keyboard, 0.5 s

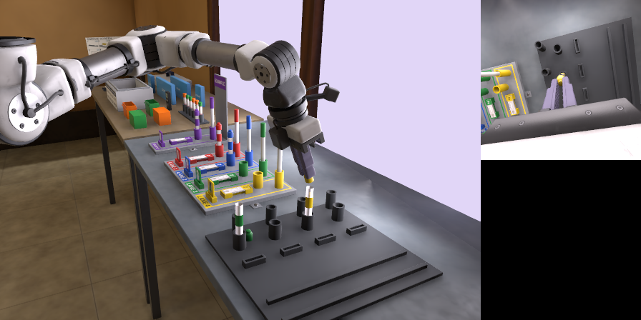R 129 296 700, 31 94 16, 44 1 -90, 9. Base. Camera 1239, 0 36 93, 100 1 0

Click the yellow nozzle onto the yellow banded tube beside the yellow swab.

> a5 f9 s3 i4 l9 x9
